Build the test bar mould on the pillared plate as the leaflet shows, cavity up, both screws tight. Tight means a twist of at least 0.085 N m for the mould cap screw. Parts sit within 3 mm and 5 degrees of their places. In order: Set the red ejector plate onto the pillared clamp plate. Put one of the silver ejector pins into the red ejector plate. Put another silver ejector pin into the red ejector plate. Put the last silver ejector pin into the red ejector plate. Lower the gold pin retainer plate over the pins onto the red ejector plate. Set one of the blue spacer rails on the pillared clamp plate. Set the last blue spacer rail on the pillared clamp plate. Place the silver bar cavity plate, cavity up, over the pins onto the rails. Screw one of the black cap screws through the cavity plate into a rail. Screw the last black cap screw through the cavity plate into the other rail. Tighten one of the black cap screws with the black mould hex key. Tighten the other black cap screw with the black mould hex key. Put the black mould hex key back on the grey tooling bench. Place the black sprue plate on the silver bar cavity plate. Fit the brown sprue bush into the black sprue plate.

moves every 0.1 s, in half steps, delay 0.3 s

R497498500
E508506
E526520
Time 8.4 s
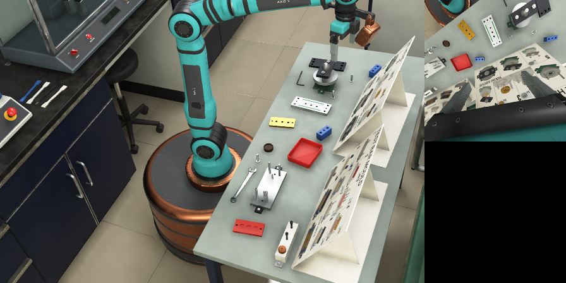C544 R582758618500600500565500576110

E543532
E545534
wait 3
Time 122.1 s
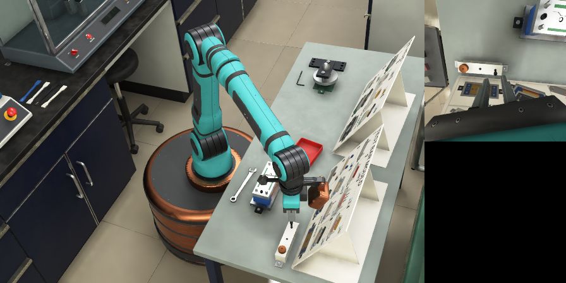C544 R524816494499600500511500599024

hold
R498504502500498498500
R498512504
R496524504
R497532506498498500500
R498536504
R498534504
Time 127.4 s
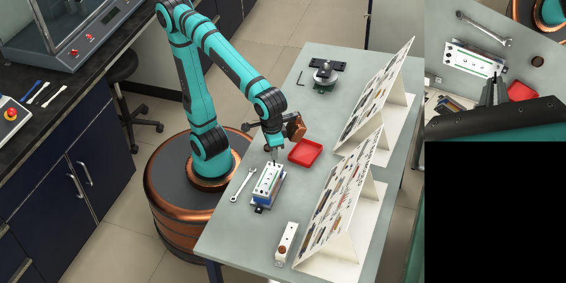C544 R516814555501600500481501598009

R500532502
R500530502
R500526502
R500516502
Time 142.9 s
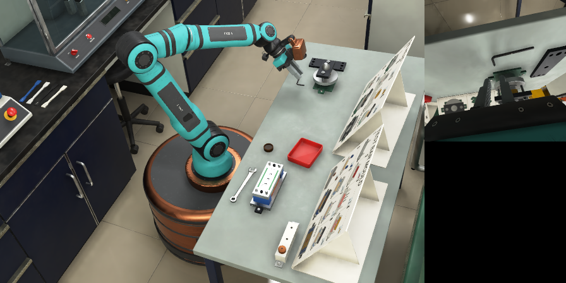C544 R553827679559577477536500593020

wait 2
R499506503499500498500
R499516503
R499530503
R498538501
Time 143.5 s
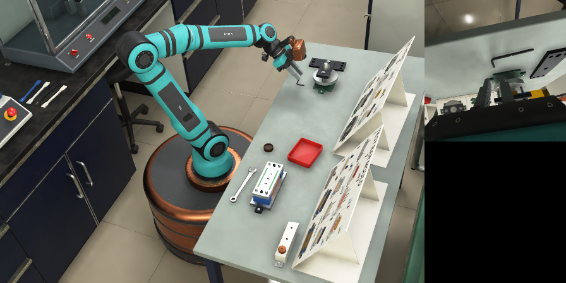C544 R553827679559577477536500593020

R498540501
R498538501
R499530503
R498520501
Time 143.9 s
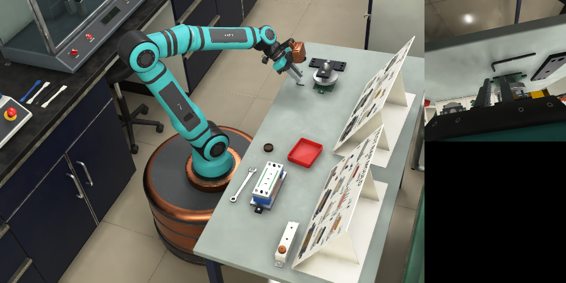C544 R553832679560577477536500593020

R498510501
hold
hold
R498498501499502498480
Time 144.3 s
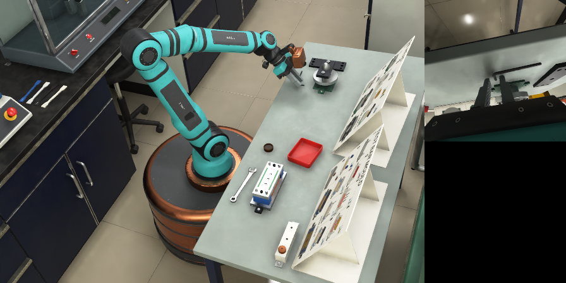C544 R553837679560577477536500593020

hold
hold
hold
hold
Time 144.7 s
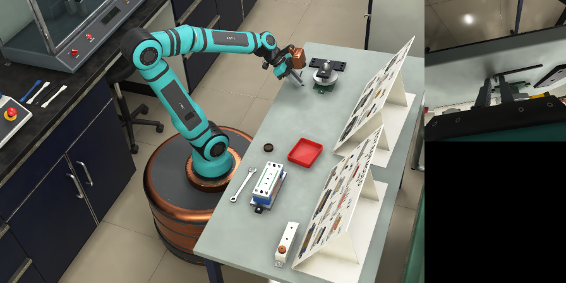C544 R553837679560576476537500593005

hold
R498486501
R498472494501498504500
R492456475504498509500
R485448450507500519500
R477448425508500525500
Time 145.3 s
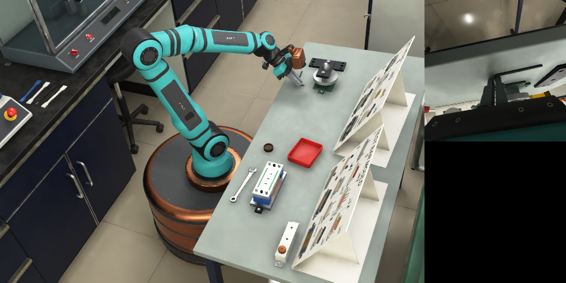C544 R553836679560576476537500593004

R473454410510500531500
R470460402511500532500
R470466402513500534500
R469470403513500534500
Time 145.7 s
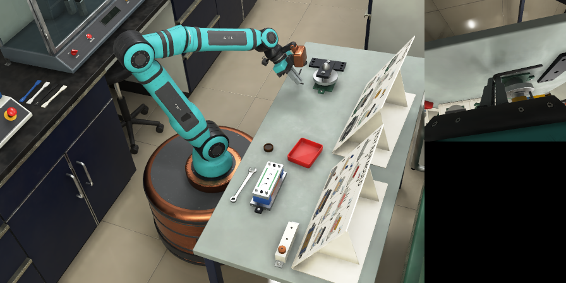C544 R551829670552583480536500593004

R470474400513500534500
R469476398512500536500
R469476396512502536500
R467478393512502538500
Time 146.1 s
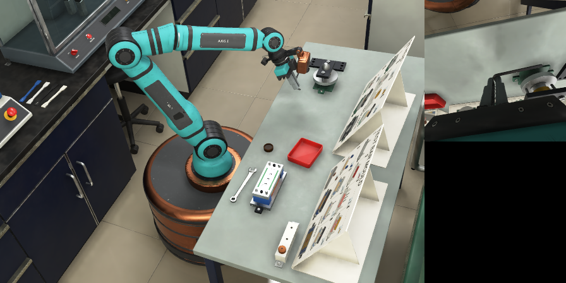C544 R546824654535593487536500593004

R466478389513500538500
R464478381514500542500
R461478373516500545500
R459478366516500547500
